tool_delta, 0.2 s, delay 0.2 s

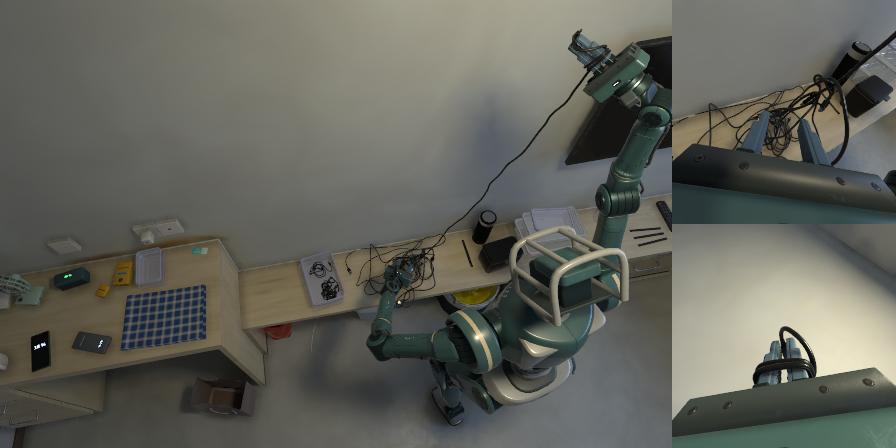R 453 638 776, -76 -36 55, 38 -92 -7, 9. L 175 1761 809, 38 53 76, 90 0 -44, 40. Base. Camera 1998, -6 86 50, 100 7 0

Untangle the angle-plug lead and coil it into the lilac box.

R500500500500500500491 L491501514500499500506 B500500500
